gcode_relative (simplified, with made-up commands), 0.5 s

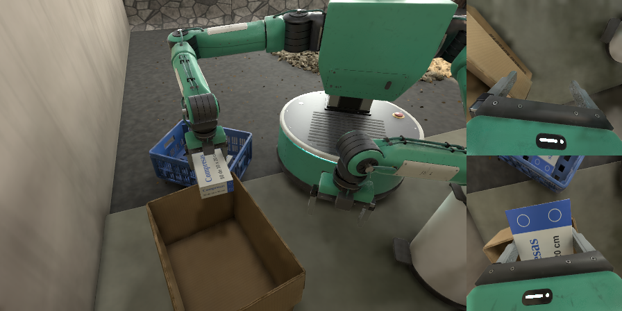R 507 -430 340, -11 -8 -99, -59 81 0, 95. L 582 -39 321, 0 0 -100, 0 100 0, 110. Camera 1028 -138 857, -71 -28 -64, -34 94 -4

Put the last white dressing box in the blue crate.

T1 G91 G1 X-92.0 Y-76.2 Z-20.0 A-0.2 B0.1 C-11.5 S92.8
T2 G91 G1 X0.0 Y-0.1 Z0.0
